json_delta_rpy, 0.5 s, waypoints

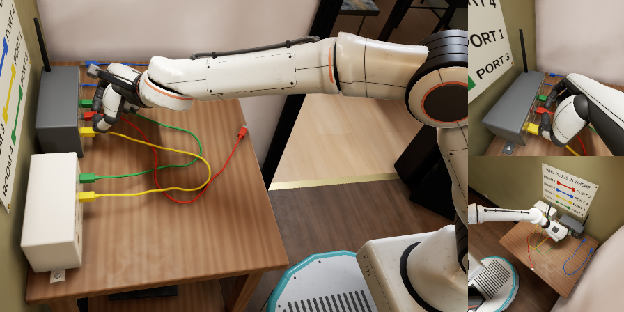R 735 -442 49, 51 -1 -86, -6 -100 -2, 1, tips 24 50 154, 27 81 157, 9 64 89, -15 61 79, -31 59 72. Base. Camera 673 212 717, -25 -60 -76, -96 21 16

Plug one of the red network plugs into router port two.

{"arm": {"position": {"x": 9.3, "y": 2.3, "z": -3.1}, "rotation": {"roll": 0.4, "pitch": 0.2, "yaw": 0.7}, "grip": 0.00, "thumb": {"thumb_x": 3.1, "thumb_y": 15.9, "thumb_z": -7.3}, "index": {"index_x": 2.0, "index_y": -15.7, "index_z": -8.6}, "middle": {"middle_x": 0.0, "middle_y": 0.1, "middle_z": 0.0}, "ring": {"ring_x": -0.3, "ring_y": 0.5, "ring_z": -0.7}, "little": {"little_x": 0.7, "little_y": -0.1, "little_z": 0.2}}, "base": {"forward": -0.1, "left": 0.0, "turn_left": 0.0}}
